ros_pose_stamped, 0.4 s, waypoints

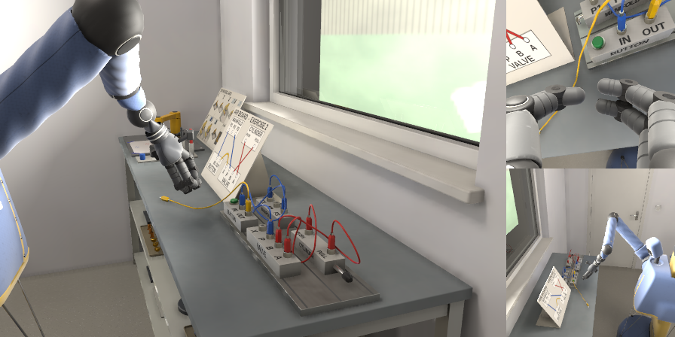R 661 92 121, 52 19 -83, -15 -94 -32, 14, tips 0 -19 159, 15 18 160, -15 18 160. Base. Camera 573 -1284 538, 18 95 -27, 98 -19 -1
pose: {position: {x: 0.6612, y: 0.0918, z: 0.1212}, orientation: {x: -0.949, y: 0.118, z: -0.259, w: 0.135}}
gripper: {position: 0.0142}
thumb: {thumb_x: 0.0000, thumb_y: -0.0187, thumb_z: 0.1587}
index: {index_x: 0.0152, index_y: 0.0180, index_z: 0.1600}
middle: {middle_x: -0.0152, middle_y: 0.0180, middle_z: 0.1601}
base: {forward: 0.0000, left: 0.0000, turn_left: 0.000}

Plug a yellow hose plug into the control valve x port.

pose: {position: {x: 0.6271, y: 0.1712, z: 0.1180}, orientation: {x: -0.953, y: 0.281, z: -0.072, w: 0.088}}
gripper: {position: 0.0145}
thumb: {thumb_x: 0.0000, thumb_y: -0.0194, thumb_z: 0.1583}
index: {index_x: 0.0152, index_y: 0.0180, index_z: 0.1602}
middle: {middle_x: -0.0152, middle_y: 0.0188, middle_z: 0.1599}
base: {forward: 0.0001, left: 0.0001, turn_left: 0.000}
